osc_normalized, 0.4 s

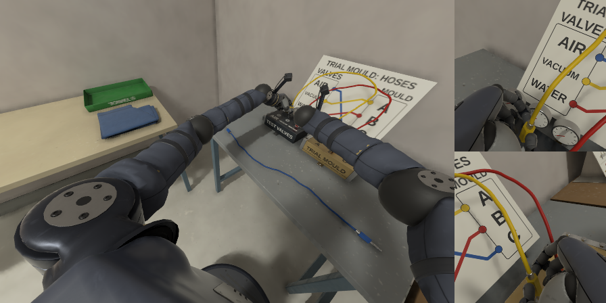R 769 -4 119, 76 8 -64, 8 -100 -2, 2, tips 19 35 105, 18 59 107, 7 45 62, -10 43 56, -22 42 50. L 831 168 118, 30 -71 -63, -91 -42 4, 3, tips 17 -34 106, 21 -58 108, 7 -45 63, -10 -43 56, -22 -42 50. Base. Camera 116 47 507, 57 40 -72, 58 -81 0

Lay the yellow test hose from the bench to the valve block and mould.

[0.016, 0.001, -0.025, -0.014, -0.054, 0.011, 1.00, -0.013, -0.059, 0.049, -0.018, 0.044, 0.049, 0.000, 0.006, -0.013, 0.001, 0.005, -0.012, -0.002, 0.000, -0.006, 0.014, -0.009, -0.023, -0.018, -0.063, 0.010, 1.00, 0.000, 0.000, 0.000, 0.003, -0.005, -0.001, 0.000, 0.000, 0.000, 0.000, 0.000, 0.000, 0.000, 0.000, 0.000, 0.000, 0.000, 0.000]
